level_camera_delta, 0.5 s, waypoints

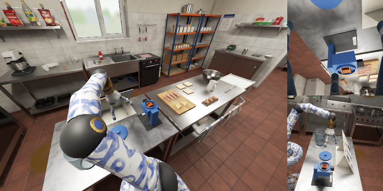R -159 461 462, 23 97 8, 26 -14 95, 142, tips 0 -82 147, 71 41 147, -71 41 147. Base. Camera 714, 0 61 79, 100 0 0

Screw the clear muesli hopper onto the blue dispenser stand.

R441501431477399501500i500500500m500500500
